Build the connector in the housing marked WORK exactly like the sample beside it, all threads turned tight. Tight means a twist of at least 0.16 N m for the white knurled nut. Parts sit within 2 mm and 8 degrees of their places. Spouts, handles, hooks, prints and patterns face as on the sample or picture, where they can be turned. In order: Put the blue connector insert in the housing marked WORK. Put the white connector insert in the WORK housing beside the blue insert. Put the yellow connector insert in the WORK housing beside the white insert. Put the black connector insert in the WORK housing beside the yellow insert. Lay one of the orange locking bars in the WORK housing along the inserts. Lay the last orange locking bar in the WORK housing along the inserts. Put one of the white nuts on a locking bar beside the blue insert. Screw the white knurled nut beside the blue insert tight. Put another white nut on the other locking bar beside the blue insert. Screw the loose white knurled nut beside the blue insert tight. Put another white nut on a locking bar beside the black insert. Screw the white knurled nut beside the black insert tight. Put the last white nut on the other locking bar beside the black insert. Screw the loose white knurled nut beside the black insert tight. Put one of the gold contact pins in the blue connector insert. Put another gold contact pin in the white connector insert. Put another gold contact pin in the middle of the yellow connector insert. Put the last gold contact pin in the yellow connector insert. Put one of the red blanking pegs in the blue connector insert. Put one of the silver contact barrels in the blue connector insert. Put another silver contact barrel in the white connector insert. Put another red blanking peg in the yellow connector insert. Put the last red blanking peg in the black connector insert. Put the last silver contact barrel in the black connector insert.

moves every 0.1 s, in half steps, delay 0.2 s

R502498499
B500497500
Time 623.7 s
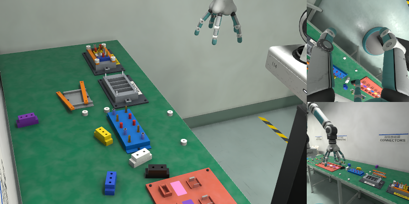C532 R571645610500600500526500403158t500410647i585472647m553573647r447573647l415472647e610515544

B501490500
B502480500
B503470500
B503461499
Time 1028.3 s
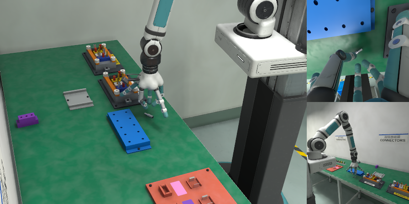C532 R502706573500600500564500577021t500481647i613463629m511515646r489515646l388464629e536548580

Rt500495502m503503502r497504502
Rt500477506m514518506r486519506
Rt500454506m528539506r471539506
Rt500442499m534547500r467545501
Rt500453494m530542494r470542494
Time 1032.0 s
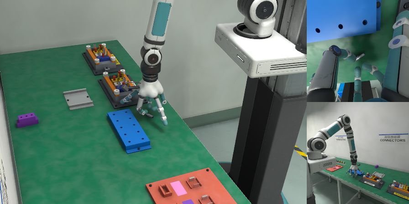C532 R503715572500600500565500576023t500480632i613463629m511515632r489515632l388464629e530554579

hold
hold
R501500502i500500501
R501504502i501500500
R501510502
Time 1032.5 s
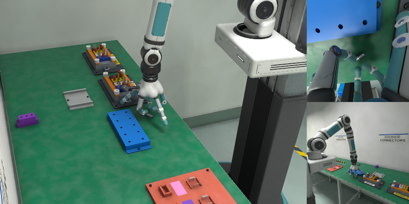C532 R502715572500600500565500576021t500481632i612464629m511515632r489515633l387464629e530554579

R501512502
R501514502
R502516503
R502514503
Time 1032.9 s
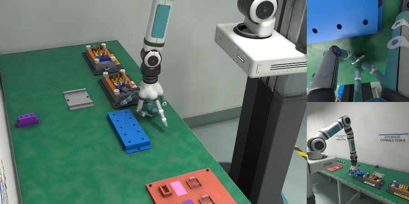C532 R502717572500600500565500576021t500481632i612464630m511515632r489515633l387464629e529556578

R501512502
Ri502499498
R501502502
R501500502
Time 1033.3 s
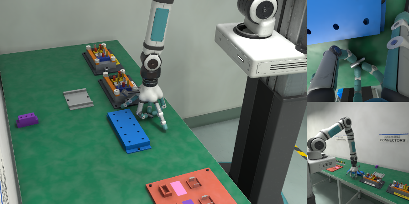C532 R503721572500600500565500576021t500481632i611464631m511515632r489515633l387464629e527559578

hold
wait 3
Rt500503500m498497500r502497500
Rt500505500m497496500r503496500
Rm497496500r503496500
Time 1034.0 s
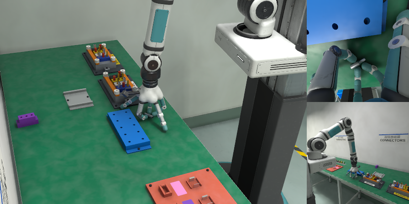C532 R503721572500600500565500576021t500481632i613463629m511515633r489515633l387464629e527560578

Rt500505500m497496500r503496500
Rt500505500m497496500r503496500
Rt500501500m497496500r504495499
Rt500501498i499500501m499499498r501498498l501500501
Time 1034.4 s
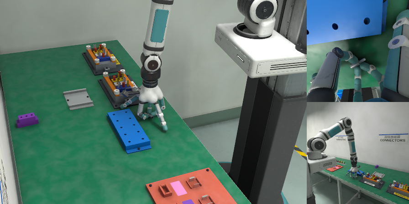C532 R503721572500600500565500576011t500487633i613463629m508510633r492511633l387464629e527560578

Rt500503497i496501504m498497496r502498496l505501504
R500498500i493502506l506502505
R501494502t500505498i493503506m498497498r502498498l506502505
R501488502i494502505l506502505
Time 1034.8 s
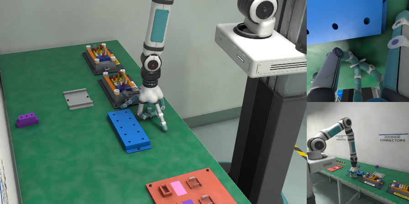C532 R503721572500600500565500576008t500487632i611464631m507509632r493509632l390464631e527560578

R501484502i494502505l506502505
R503482500i494502505l506502505
R503482500t500503497i496501503l506502504
R501482502i499500501
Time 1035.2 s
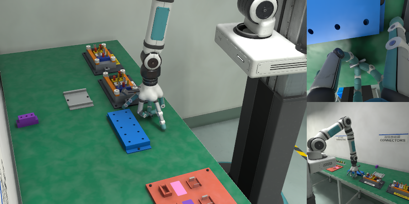C532 R502719572500600500565500576008t500488633i604466637m507510633r493510633l396466637e528558578

R502480503
R501480502l503501502
R501480502l504501502
R501482502
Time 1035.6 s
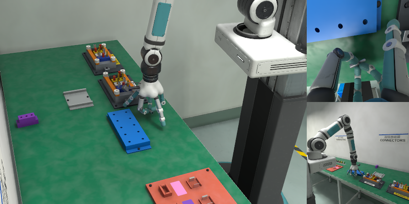C532 R503715572500600500565500576008t500488632i601467639m507510633r493510633l402468640e530555578

R501482502
R501488502l502501501
R501492502
hold
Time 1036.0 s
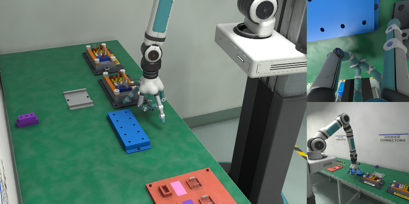C532 R503711572500600500565500576008t500488632i602467639m507510633r493510633l406469643e533552579

hold
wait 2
R496494505500496500500
R489484509500492500500
R473470518500480500500
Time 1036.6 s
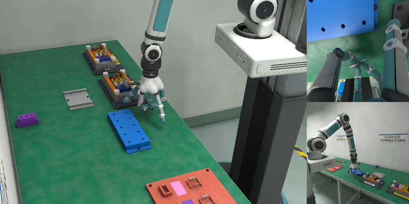C532 R503711572500600500565500576008t500488632i602467639m507510633r493510633l407470643e533551579

R455460530500464500500
R433462544500448500500
R417472553500436500500
R408486558500428500500
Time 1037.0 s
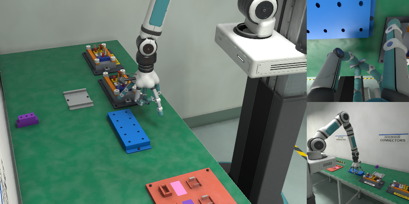C532 R496705576500600500552500586008t500488632i602467639m507510633r493510633l407470643e535548583

R407496556500428500500
R418498550500436500500
R432498542501446502500
R450498533501458502500
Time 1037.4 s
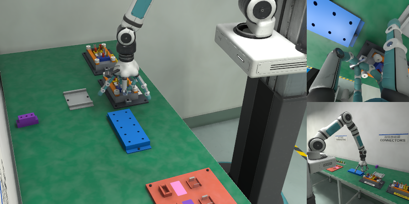C532 R477702587500600500503500600008t500488632i602467639m507510633r493510633l407470643e530552590

R467500523501472502500
R483502511500486503500
R492506503500494503500
R500506503500498500500
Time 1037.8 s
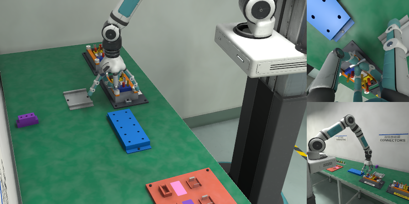C532 R465702594500600500470500595008t500488632i602467639m507510633r493510633l407470643e526558594

R501506502
hold
hold
hold
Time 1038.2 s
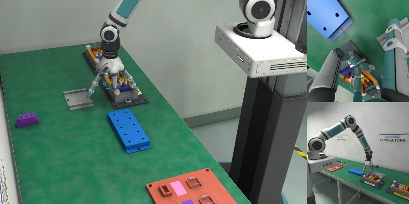C532 R463703595500600500468500595008t500488632i602467639m507510633r493510633l407470643e525559595

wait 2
R501500502
R500502500
R502504499
R503506500
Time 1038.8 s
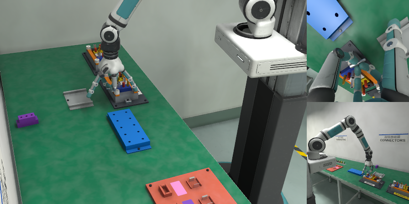C532 R463704595500600500468500595008t500488632i602467639m507510633r493510633l407470643e525560595

R501506502
R501506502m498496497r502498499
R501508502
R503508500
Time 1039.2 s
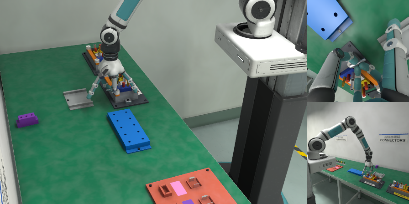C532 R463705595500600500468500595008t500488632i602467639m507510633r493510633l407470643e524561594

R503508500
R503510500
R503512500
R504512502
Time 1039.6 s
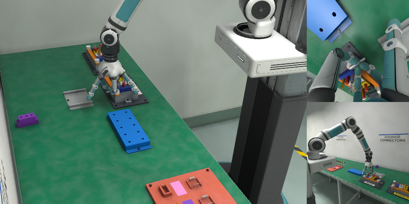C532 R463707595500600500468500595008t500488632i602467639m507510633r493510633l407470643e523562594

R504510502
R504508502
hold
hold
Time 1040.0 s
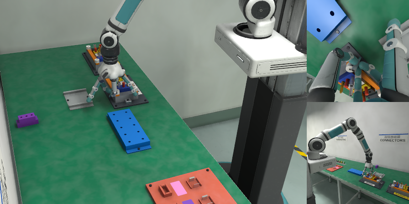C532 R463709595500600500468500595007t500488632i602467639m507508632r493510633l407470643e522563594

R503500500
hold
hold
hold
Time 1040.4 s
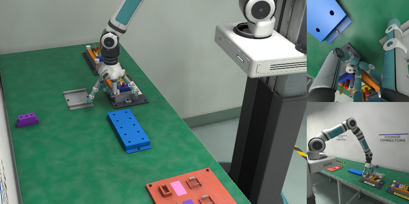C532 R463710595500600500468500595007t500488632i602467639m507507631r493511633l407470643e522564595

hold
R503492500
R503484500t500503499m498499499r501496497
R504472499
R506462495
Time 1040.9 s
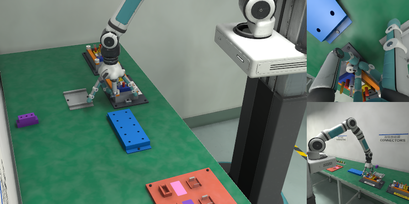C532 R463709595500600500468500595007t500488632i602467639m507507631r493511634l407470643e522564594

R515468481500502497500t500501499i501500499m499500500r501497498l498499499
R525482463502502496500i502500498l497499498
R536492445502504493500l496498497
R544496433503506490500i499500500l496498498
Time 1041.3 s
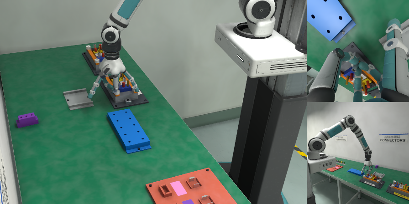C532 R466703592501600500469500595007t500488633i602467639m506507632r492511634l406470643e525559593

R548498431503506490500i497501502l497499498
R544502436501506492500
R537510449501504494500
R526520465499502496500
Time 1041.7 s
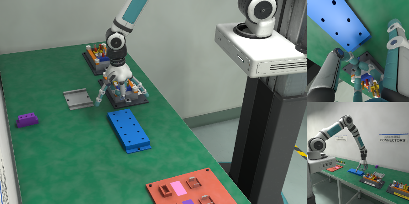C532 R475703577507600502472500596007t500488633i601467638m506507632r492511634l402468640e528556585

R515524481
R507522492
R502514499500500500500
R501506502
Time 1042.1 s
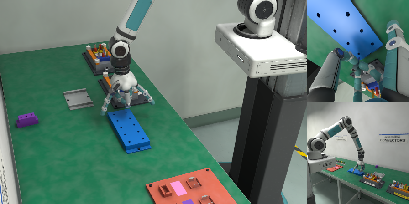C532 R480707570510599502474500596007t500488633i600468639m506507632r492511634l402468640e527558580

R502502503
hold
R501498502
hold
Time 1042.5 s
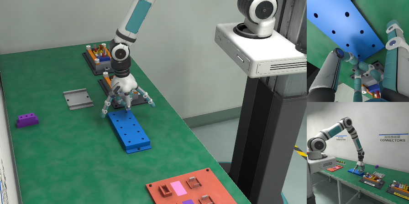C532 R480709570510599503474500596007t500488633i600468639m506507632r492511634l402468640e526560579

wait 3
R503500500
R503504500
R503508500
R501508502
R501508502
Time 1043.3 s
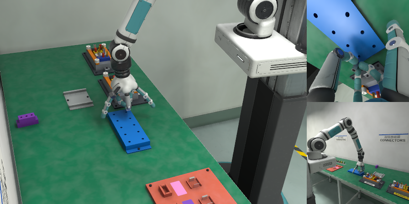C532 R480710570510599503474500596007t500488633i600468639m506507632r492511634l401468640e526560579

R502506503
R502506503
R501504502
hold
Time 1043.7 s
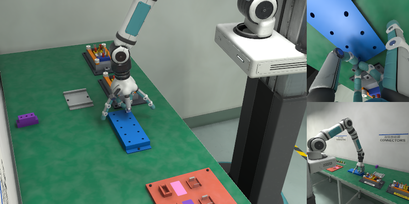C532 R480712570510599503474500596007t500488633i600468639m506507632r492511634l401468640e525561579

Rr502496497l499500500
hold
hold
hold
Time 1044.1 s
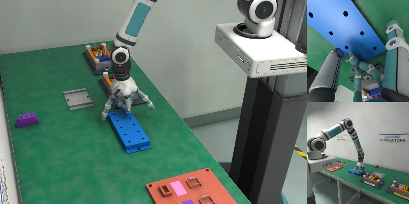C532 R480712570510599503474500596007t500488632i600468639m506507632r492510634l401468639e525562579

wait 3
R500500503
hold
hold
R500500500500500503500
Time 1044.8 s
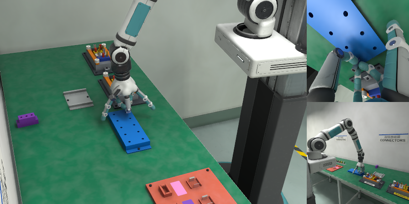C532 R480712570510599503474500596007t500488632i600468639m506507632r492510634l400468640e525562579

R500500500498500504500
R501500502499500506500
R500502503499502506500
R501502502498500507500
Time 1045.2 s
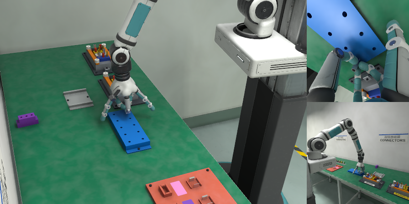C532 R480713570509600502474500596007t500488632i600468639m506507632r492510634l400468640e525562579

R502502503498500507500
R502502503498500507500
R501502502498500507500i499500501m499500499r503496497l501500500
R503502500499500506500
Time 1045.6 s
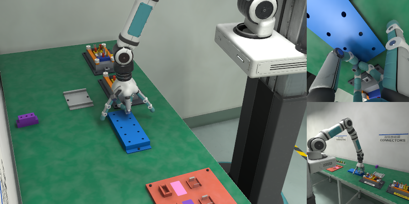C532 R480713570504600501474500597007t500488632i600468639m506507632r492510633l400468640e525561579

Ri498501501l502500501
Rt500502499i499500500
R502500503t500503499i499500501m498499499r502496497l503501502
Ri497501502l503501502
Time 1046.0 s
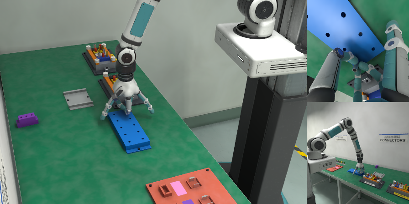C532 R480714570501600500474500597007t500487632i599468640m506507631r493510633l402468640e526561579

Rl503501502
Ri499500500
Ri499500500l502501501
hold
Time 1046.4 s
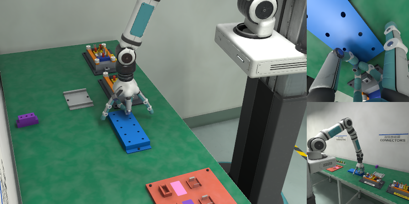C532 R480714570501600500474500597007t500488633i595469642m506507631r493510633l405469642e526561579

Ri498501501
R501502502
R500502503
R500504503
hold
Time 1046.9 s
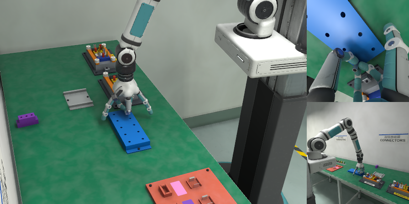C532 R479714570501600500474500597006t500488633i594469643m506507631r493510633l407470643e525561579

R501502502
hold
hold
hold
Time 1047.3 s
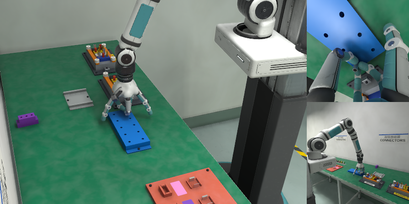C532 R479715570501600500474500597006t500488633i594469643m506507631r493510633l407470643e525562579

Rt500502499m499500500r501498499
Rt500500499m500499500r500499500
Rt500499500m500501500r500501500
Rt500499500m501501500r499501500
Rt500499500m501502500
Rt500499500r499501500
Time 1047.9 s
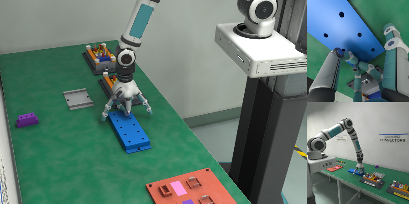C532 R479715570501600500474500597008t500487633i594469643m506507631r492510633l407470643e525562579

Rt500495500i501500499m503505500r497504500l499500499
Rt500492499i510497494m505508500r496506499l490497494
Rt500494500i512496492m505508501l488496492
Rt500497500i512496491l488496492
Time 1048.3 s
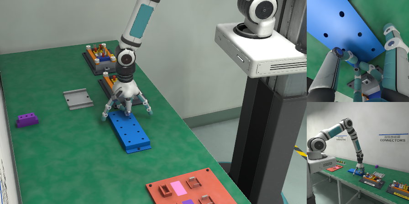C532 R479715570501600500474500597012t500485633i594470643m508509631r491512633l407470643e525562579

Ri510497492l490497493
Rl493497494
R501496502l495498495
R501494502i503499498
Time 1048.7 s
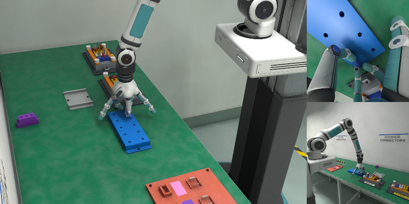C532 R479715570501600500474500597026t500479633i607465634m512516632r488517632l393465634e525562579

R501486502l496499496
R501474502l496499496
R501462502
R501456502
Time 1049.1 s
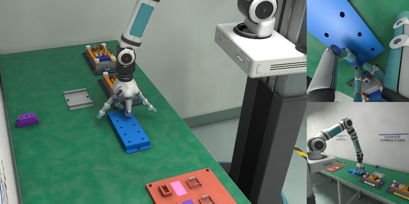C532 R479714570501600500474500597026t500479633i613464629m513517632r488517632l392465633e526561579

R501458502
R501466502l494498494
R501476502
R501486502l496499496
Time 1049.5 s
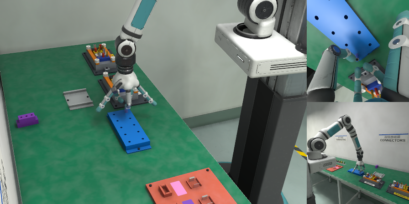C532 R479705570500600500474500597026t500479633i613464629m513517632r488517632l392465633e530555580

Rl496499496
hold
Rl496499496
hold
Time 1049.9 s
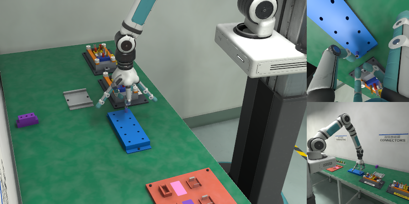C532 R479702570500600500474500597026t500479633i613464629m513517632r488517632l390464632e532552581

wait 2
Rt500498502m501503502r498502502
Rt500483512m510514512r490514512
Rt500461517m525534518r475534518
Rt500446512m532544513r468544513
Rt500450502m529540503r471540503
Rt500467497m518526497r481526497
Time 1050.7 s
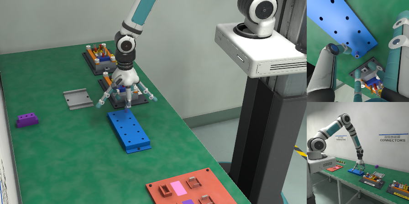C532 R479702570501600500474500597078t500452648i613464629m528538648r472538648l390465632e531552581

Rt500485497m510514496r490514496
hold
hold
Rt500507500m496495501r503496501
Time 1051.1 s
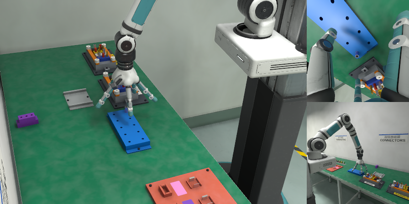C532 R479702570501600500474500597158t500411647i613464629m552571647r448571647l390465632e531552581

Rt500527506m489484505r511484505
Rt500531507m489484505r511484505
Rt500531504m489484504r512484504
Rt500528500m488484502r512484502
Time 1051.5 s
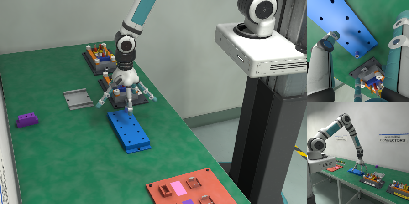C532 R479702570501600500474500597138t500426650i613464629m546564649r453564650l390465632e531552581

Rt500520499m488484501r512484501
Rt500516497m488484500r512484500
Rt500512496m488484499r511484499
Rt500510494m489484497r511484497
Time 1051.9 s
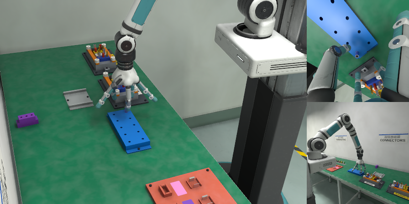C532 R479702570501600500474500597085t500459652i613464629m533545652r467545653l390465632e531552581

Rt500506496m491488497r509488497
Rt500503498m494492497r506491497
Rm496494497r505494497
Rt500501500m495493497r506492497l497499497
